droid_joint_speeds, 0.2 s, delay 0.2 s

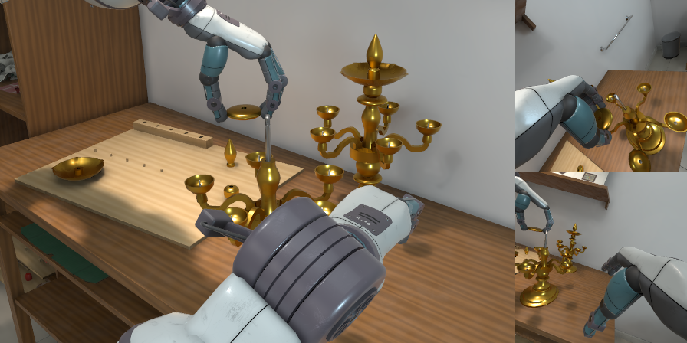R joints 28 44 34 112 85 -79 -9, 603 -498 277, 29 43 -86, 88 23 41, 119, tips 21 -14 152, 30 130 154, 6 130 155. L joints 124 26 -89 111 64 -75 68, 683 -106 335, 4 0 -100, -93 36 -4, 52, tips 21 -22 153, 34 -94 154, 9 -95 155. Torso joints 471. Base. Camera 236 -939 664, 44 79 -42, 86 -50 -3

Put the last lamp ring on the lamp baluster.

[-0.01, -0.01, -0.01, 0.00, -0.01, 0.00, 0.00, 0.00, 0.000, 0.000, 0.000, 0.000, 0.000, 0.000, 0.000, 0.000, 0.000, 0.05, -0.25, 0.03, -0.22, 0.04, -0.07, 0.03, 0.69, 0.000, 0.000, 0.000, 0.000, 0.000, 0.000, 0.000, 0.000, 0.000, 0.005, 0.000, 0.000, 0.00]
